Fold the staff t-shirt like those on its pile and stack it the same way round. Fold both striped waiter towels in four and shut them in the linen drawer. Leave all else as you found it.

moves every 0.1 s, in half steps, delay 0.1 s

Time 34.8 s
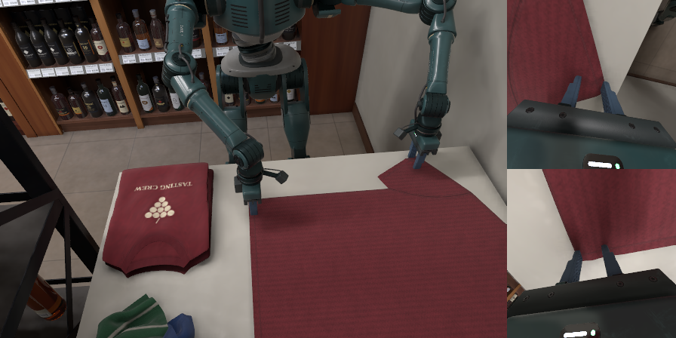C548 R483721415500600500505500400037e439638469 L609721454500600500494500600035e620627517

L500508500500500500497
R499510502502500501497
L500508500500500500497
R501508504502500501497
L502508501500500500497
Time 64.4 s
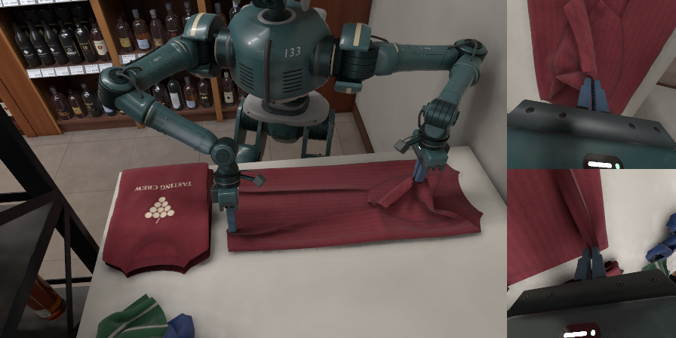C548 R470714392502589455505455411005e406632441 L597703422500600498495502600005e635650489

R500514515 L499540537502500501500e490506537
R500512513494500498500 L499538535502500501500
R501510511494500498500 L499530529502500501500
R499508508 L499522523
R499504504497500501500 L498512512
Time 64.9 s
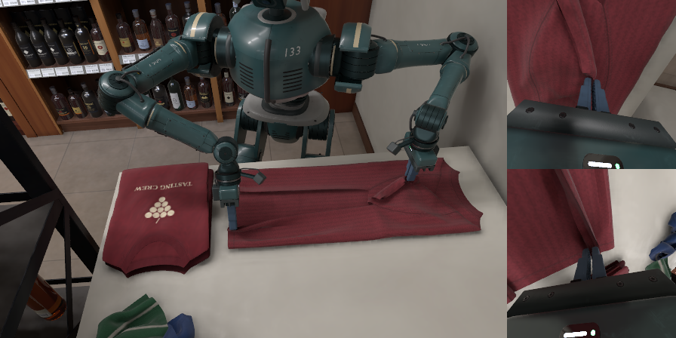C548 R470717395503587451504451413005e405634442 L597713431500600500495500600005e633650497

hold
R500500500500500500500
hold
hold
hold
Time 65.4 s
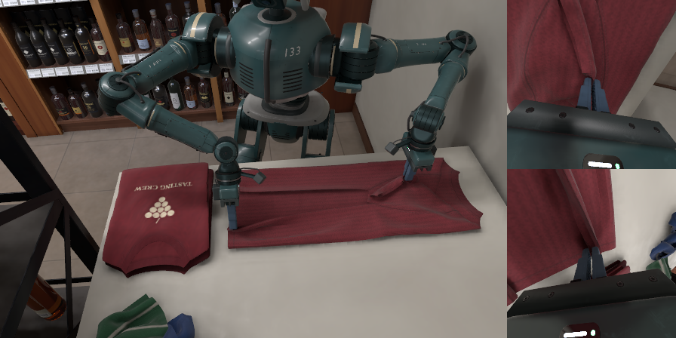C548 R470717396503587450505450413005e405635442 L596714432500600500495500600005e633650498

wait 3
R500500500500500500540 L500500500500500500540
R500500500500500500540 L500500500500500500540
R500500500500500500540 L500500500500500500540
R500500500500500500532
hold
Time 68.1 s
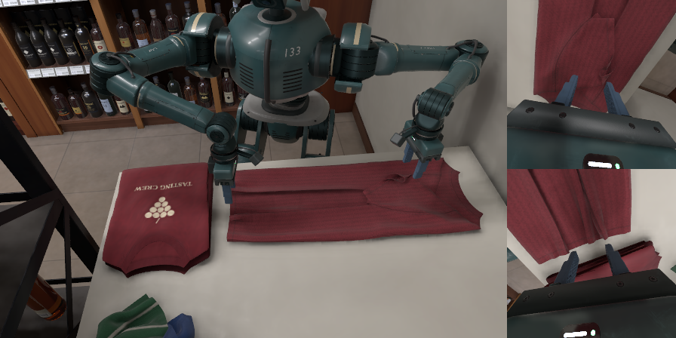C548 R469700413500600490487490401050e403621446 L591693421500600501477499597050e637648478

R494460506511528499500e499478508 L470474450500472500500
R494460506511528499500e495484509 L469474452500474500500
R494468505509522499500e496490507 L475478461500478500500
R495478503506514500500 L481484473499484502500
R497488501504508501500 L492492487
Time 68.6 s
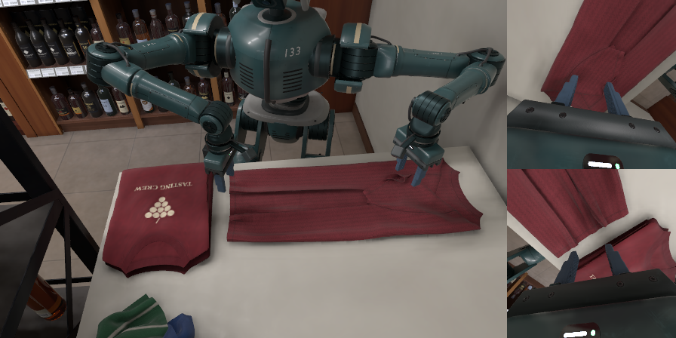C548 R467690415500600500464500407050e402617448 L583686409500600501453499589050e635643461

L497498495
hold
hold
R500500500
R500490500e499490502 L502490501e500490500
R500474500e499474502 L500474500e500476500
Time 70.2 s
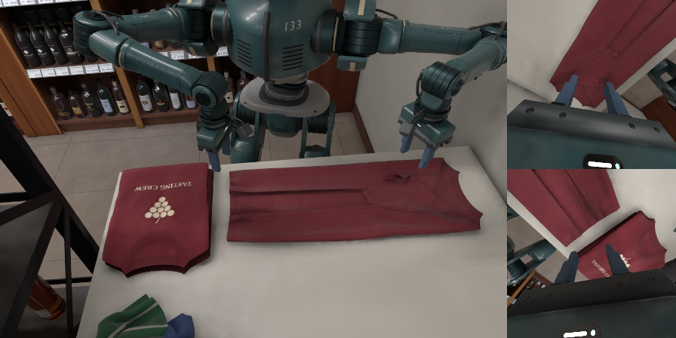C548 R467672415500600500463500407050e402599448 L582669408500600501453499588050e635626460

hold
R500504506500506500497 L483502495500494500497
R500510515500514500500 L462508488500488500500
R500516521498522499497 L441512481501482498497
R500520527498528499500 L426514476498478499500
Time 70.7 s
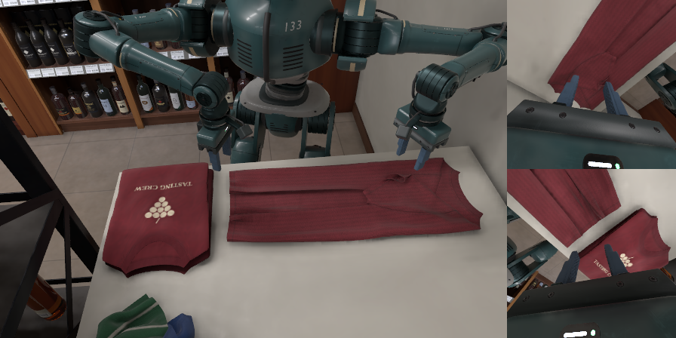C548 R467674417500600500454500411044e402600449 L575670406500600501446499584043e633623452

R499524529500532500497 L420516475498476499497
R500524532500532500500 L420516475500476500500
R499522531500530500500 L417516476499476502500
R499522531500530500500 L417516476499476502500e449478423
R500522532500532500500 L418516474499476502500
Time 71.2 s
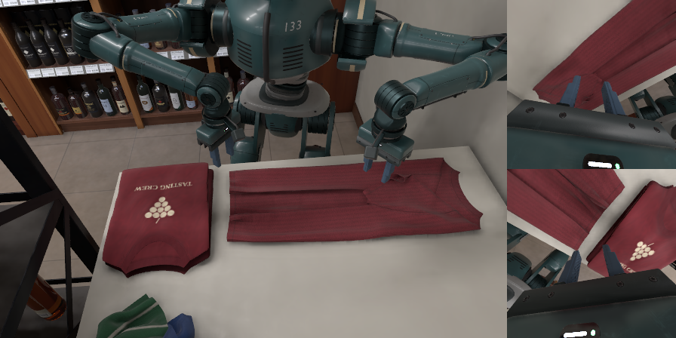C548 R467680425500600500433500426041e400601450 L555675400500600500430500572040e622618430

R500524532500532500500 L418516474500476500500
R499524529498532499500 L417518476500476500500
R499522529498532499500 L420516475499474502500
R500522527500532500500e505498497 L419518476497474501500
R500524525500530500500e506502495 L418522480498476499500
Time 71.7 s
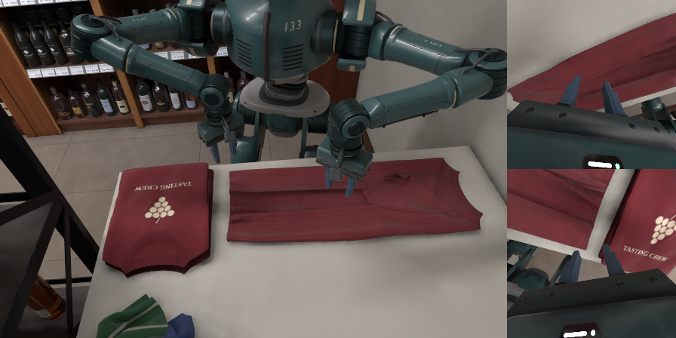C548 R467687434500600500412500452041e400602450 L531680392501600500414500551040e603616412

R502526521500524500500 L421526485498478499500
R502526520501520498500 L421530490499478497500
R503526516501516496500 L422534496499478497500e417506465
R502528513502514494500 L423536499499478497500
R503528509499514496500 L424536501499478497500
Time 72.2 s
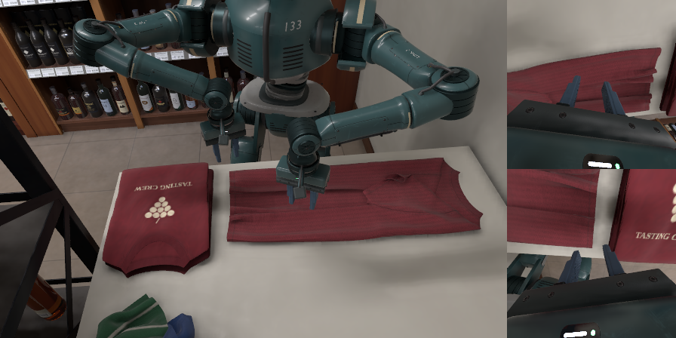C548 R468694439503600500405503469041e399606449 L509689390503600500405503532040e580618401

R503528509499514496500 L424538501499478496500
R505528510501514496500 L424540501499478496500
R503528509501514496500 L424540501499478497500
R503530509501514496500 L424540501499480497500
R503530509502514494500 L424538503499480497500
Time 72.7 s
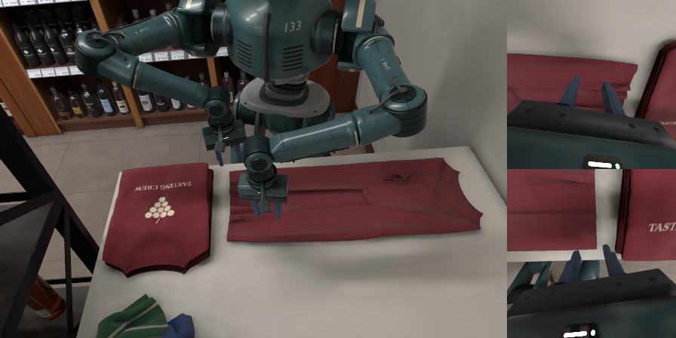C548 R469701441506600500402506481041e398613448 L490698391507600500401507514040e557625398

R503528509500514494500 L424538503499478496500
R503526509499514496500 L426538502497478495500
R503522509501512498500 L441532502499484497500
R503516505501508498500 L458522501498488499500
R501508503 L479510500
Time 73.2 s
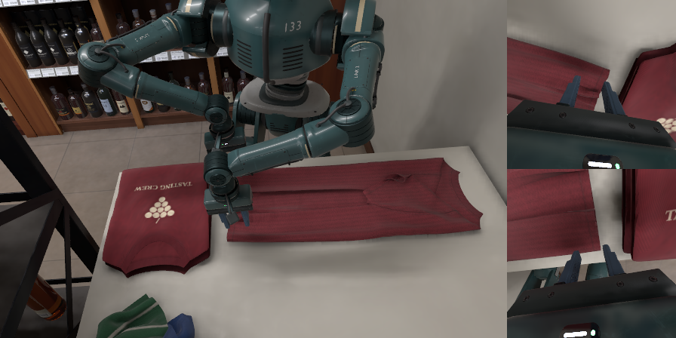C548 R469708444510600500401510493041e397619448 L472708391511599501401511496040e537632402

hold
hold
hold
R501516498500502500500e504506495 L498516499
R501534498e507518492 L497534501
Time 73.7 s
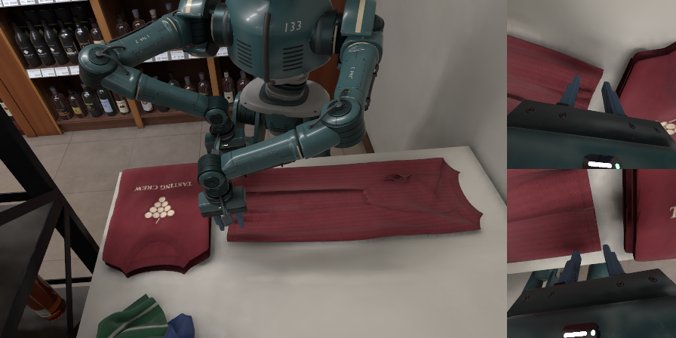C548 R470710444510599500401510495041e398620447 L470710391511599501401511494040e535633402

R501542498e509528490 L499542504
R501538498e506526494 L501538504e496514505
R501522498 L499522502e497510503
R500508500
hold
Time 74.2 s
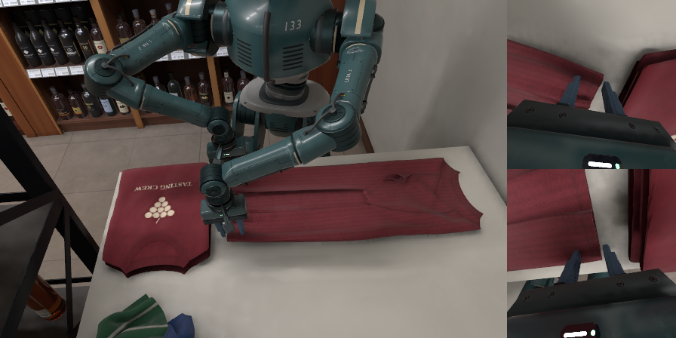C548 R470717444510599500401510495041e399625446 L470717392511599501401511494040e534637403

L500500500
R500500500 L500502500
R500510500 L502512501499500502500
R500520500501500498500 L502520501
R500518500 L502520501
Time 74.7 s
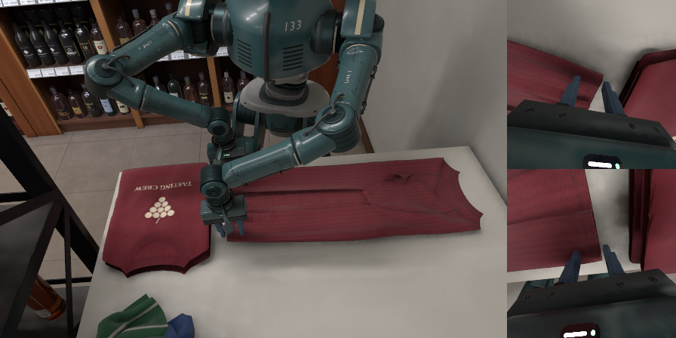C548 R470719444510599500401510495041e399627446 L470719392510600500401510494040e534638404

R500510500 L500512500
R500506500 L502508501
R500506500 L502508501
hold
L502510501
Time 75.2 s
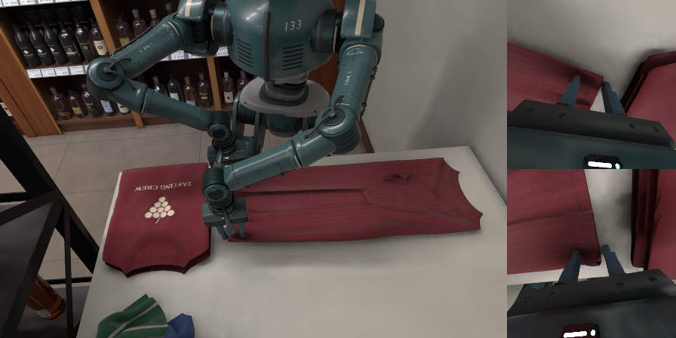C548 R470721444511599500401511495041e399627446 L470721392509600500401509494040e534639404

hold
L502508501
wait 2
R500506500500500500497 L502508501501500498497
hold
R502504501501500498497
L502508501501500498497
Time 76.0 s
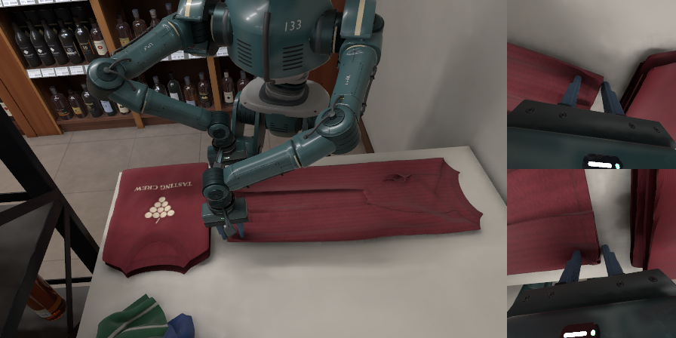C548 R470721444511599500401511495037e399627446 L470721392509600500401509494038e534639404

R500504500500500500497
L502508501500500500497
R500506500500500500497
L504508501501500498497
R498506499502500501497
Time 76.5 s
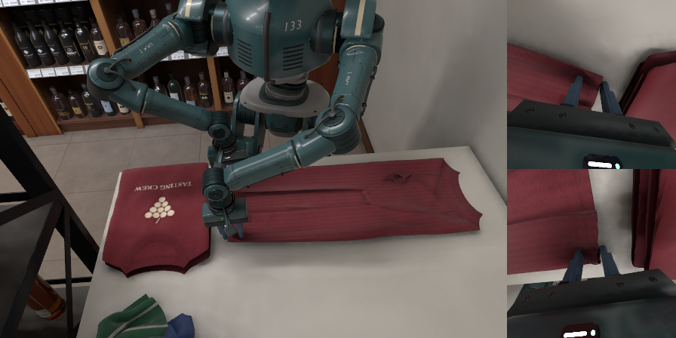C548 R470721444511599500401511495032e399628446 L470721392510600500401510494031e534639404

L502508501502500501497
R498506499500500500497
L500508500500500500497
R498506499499500502497 L500508500
L500508500500500500497
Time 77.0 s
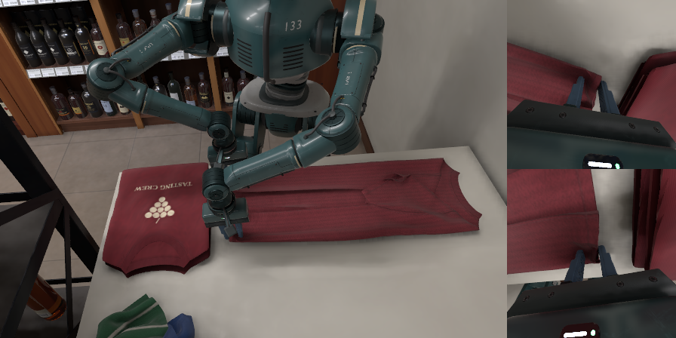C548 R470721444511599500401511494024e399628446 L470721392510599500401510494026e534639404

R496506499501500503497
L500508500502500501497
R496506499501500503497
L500508500500500500497
R496508499499500502497
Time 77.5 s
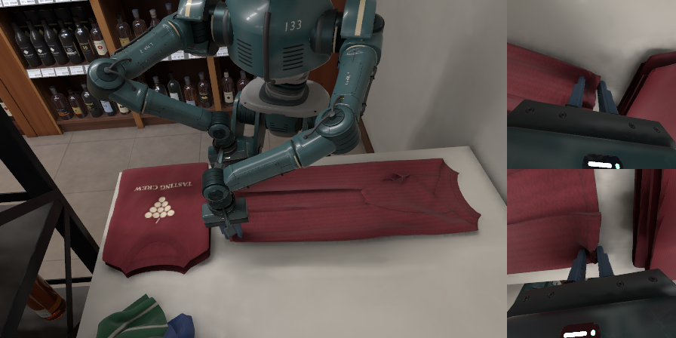C548 R470721444511599501401511494020e399628446 L470721392510599500401510494023e534639404

hold
R496506501502502501497
hold
R496508499501500503497
hold
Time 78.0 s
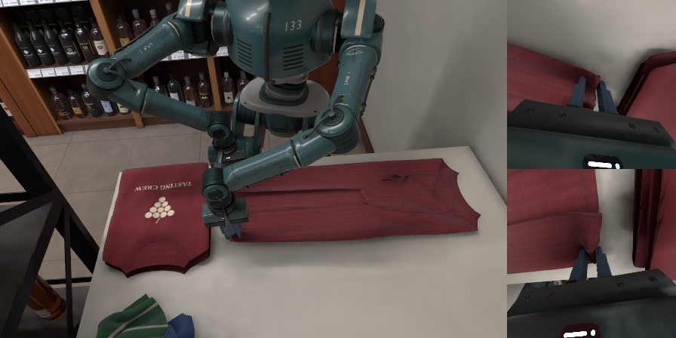C548 R470721444512599501401512494014e399628446 L470721392510599500401510494023e534639404

R496506501499500502497 L500506500502500501497
L500508500
R494508500501502503497 L500508500500500500497
hold
L500508500499500502497
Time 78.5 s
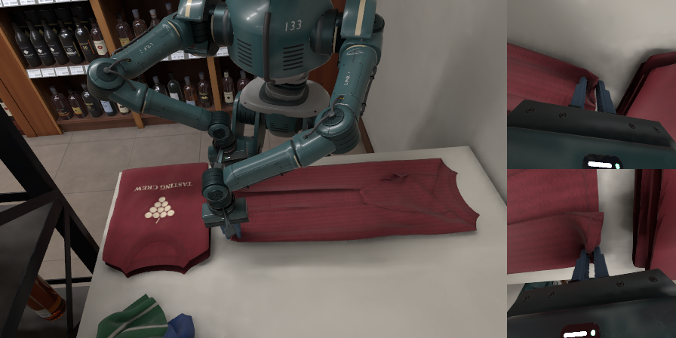C548 R470720444512599500401512495011e399628446 L471721392510599500401510494019e534639404

hold
R496506499 L500508500502500501497
hold
L500508500500500500497
R496508501
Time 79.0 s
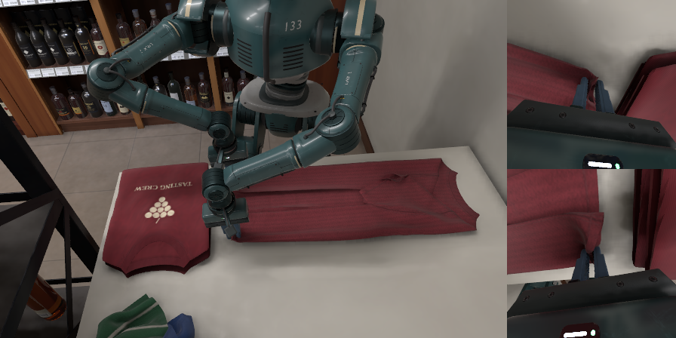C548 R470720444511599501401511495010e399628446 L471721392510599500401510494013e534639404

L498508499500500500497
hold
L499508502502500501497
R496506499
L499508502499500502497
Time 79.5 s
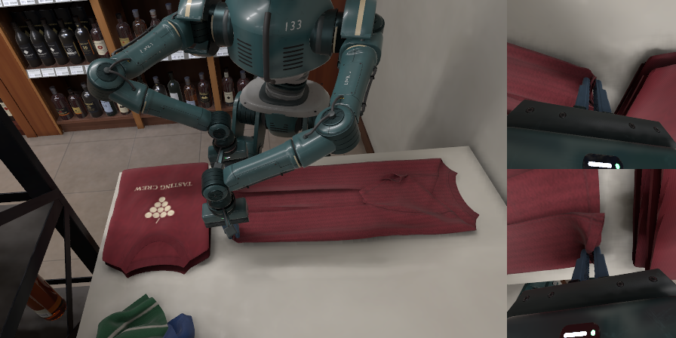C548 R470720444511599501401511495010e399628446 L471721392510599501401511494009e534639404

hold
R496508501
hold
hold
L500508500502500501507
hold
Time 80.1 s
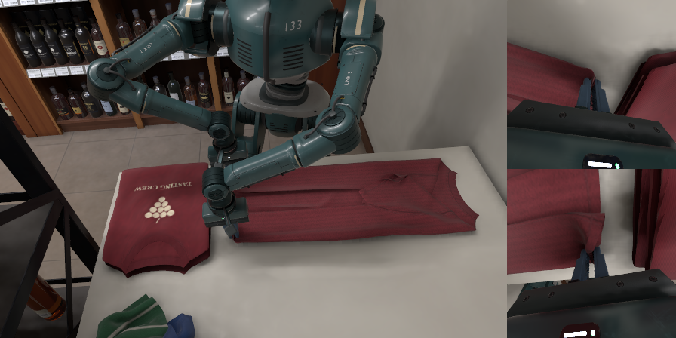C548 R470720444511599500401511495010e399628446 L471721392510600500401510494006e534639404

hold
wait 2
R496496499501500503496 L500498500500502500492
R496484501 L500484500
R497466501499500504500 L501464496
R500452500499500504497 L502448494500500500497
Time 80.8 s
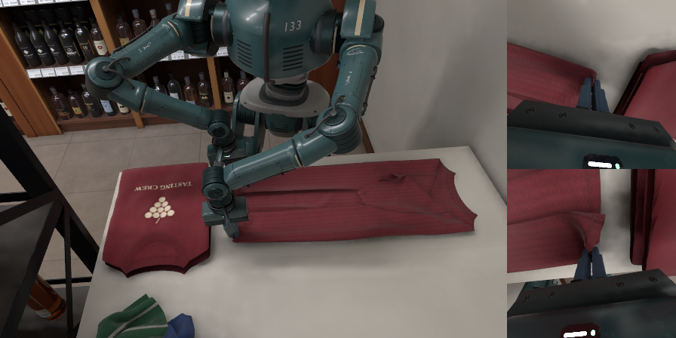C548 R470717444510600500401510495005e399625446 L471717392510600501401510495004e535636403

R500446500501500504500 L502444494499500502500
R500446500501498504500e504458499 L502446494501500504500
R499446502501498504500e506454500 L502446492501500504500
R499446502501500504500 L501444492499500504500
R499446502501500504500 L502446492499500504500
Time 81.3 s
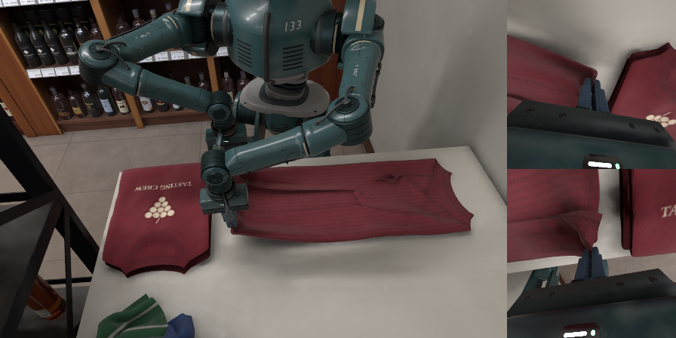C548 R470702444506600501400506494004e399614447 L471702390507600500400507495004e540628401

R500446500501500504500 L502446494
R500446500499500504500 L502446494501500503500
R500446500499500504500 L501446498501500503500
R500446500 L501444498499500504500
R499446502501500503500e502460513 L503446499
